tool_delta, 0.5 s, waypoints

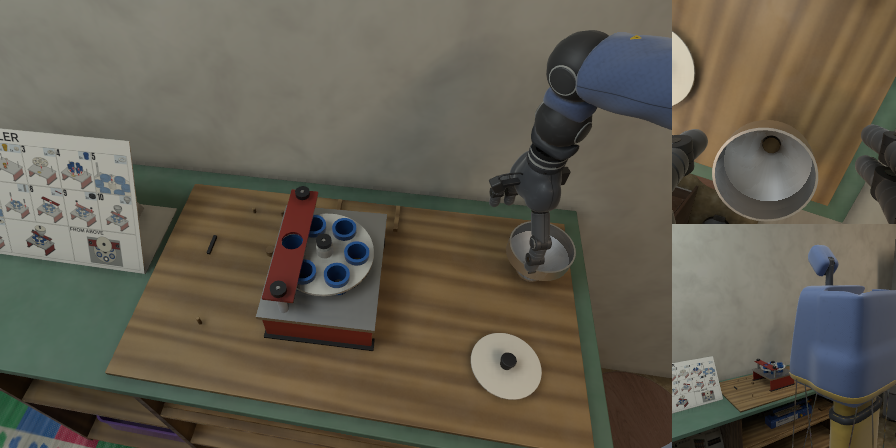R 314 746 552, 0 100 0, -12 0 99, 136, tips 0 -80 177, 15 78 178, -15 78 179. Camera 907, -3 79 61, 100 4 0

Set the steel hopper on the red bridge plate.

R443482504499500499501t500500500i500500500m500500500
